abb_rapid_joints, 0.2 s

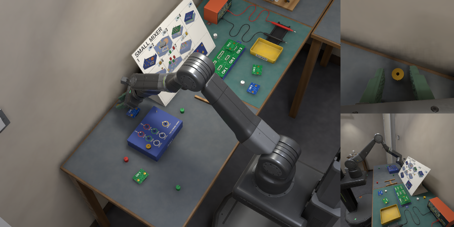R joints -1 60 65 53 22 110, 790 34 42, 64 30 -71, 43 -90 0, 38. Torso joints 450. Base. Camera -75 752 1652, 34 -41 -85, -83 -56 -6
MoveAbsJ [-0.5,59.8,64.6,53.4,21.8,110.3], vmax, fine, tool0;
g_MoveTo 37.9;
Set_torso [450.0];
Set_base [0.0,0.0,0.0];

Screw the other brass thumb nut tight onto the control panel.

MoveAbsJ [-0.2,61.5,63.4,55.6,22.2,107.9], vmax, fine, tool0;
Set_base [-0.1,0.1,0.0];
